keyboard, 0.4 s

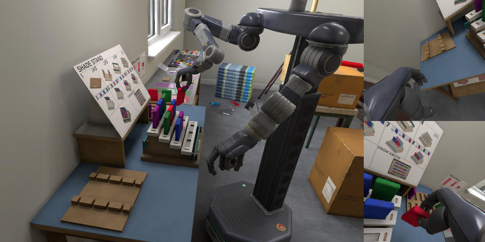R 20 413 1108, -14 99 7, -84 -16 52, 12, tips 15 33 124, 24 59 125, 6 60 125, -10 43 56, -22 41 51. L 154 462 567, 0 100 0, 98 0 18, 58, tips 15 -10 124, 24 -84 126, 7 -83 126, -10 -40 66, -21 -39 60. Base. Camera 644, 2 47 88, 100 -5 0

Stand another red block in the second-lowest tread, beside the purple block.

R> d21 f15 s71 i1 q15 x12
